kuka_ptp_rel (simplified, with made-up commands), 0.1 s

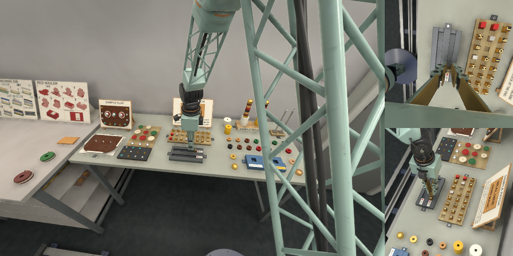R joints -27 29 121 0 30 -63, 595 285 72, 0 0 -100, 100 0 0, 16. Torso joints 21. Camera 64 219 660, 76 8 -65, 11 -99 0

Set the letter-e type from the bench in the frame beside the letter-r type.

PTP_REL {A1 0.00, A2 0.48, A3 0.09, A4 0.00, A5 -0.54, A6 0.01}
GRIP(14.5)
